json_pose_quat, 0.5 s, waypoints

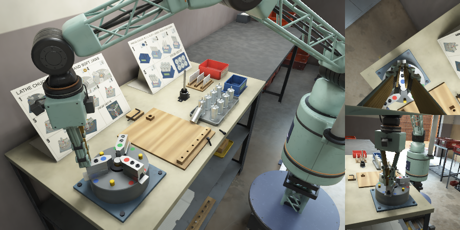R 612 840 155, 0 0 -100, 74 -67 0, 10. Base. Camera 94 1133 701, 45 -67 -58, -83 -56 1
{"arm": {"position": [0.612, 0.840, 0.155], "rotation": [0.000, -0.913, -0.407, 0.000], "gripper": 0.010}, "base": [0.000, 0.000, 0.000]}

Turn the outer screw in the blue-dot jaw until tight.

{"arm": {"position": [0.613, 0.837, 0.152], "rotation": [0.000, -0.973, -0.229, 0.000], "gripper": 0.000}}
